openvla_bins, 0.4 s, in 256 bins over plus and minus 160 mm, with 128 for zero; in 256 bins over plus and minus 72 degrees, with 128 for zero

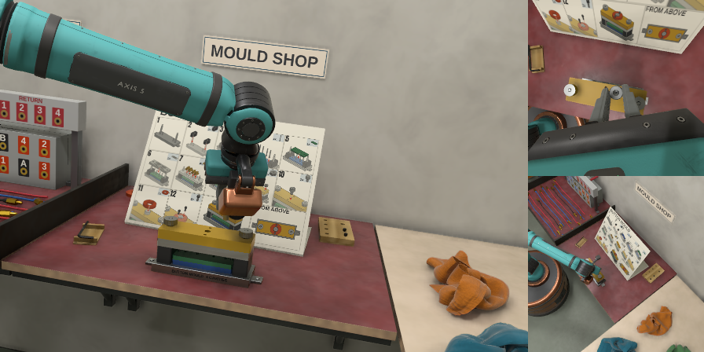R -73 54 954, -21 72 67, 97 5 25, 22. Base. Camera 444, 11 -96 -24

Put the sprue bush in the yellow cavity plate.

117 138 127 128 128 128 0 128 128 128
